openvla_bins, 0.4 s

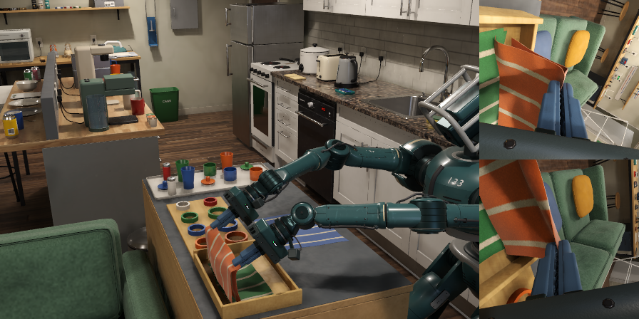R -70 196 1510, -78 61 -13, -51 -74 -44, 2. L -3 267 1328, -81 58 1, -53 -72 -44, 2. Base. Camera 811, -2 -95 -32

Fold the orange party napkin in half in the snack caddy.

141 138 136 131 131 121 4 141 138 136 131 130 121 3 128 128 128
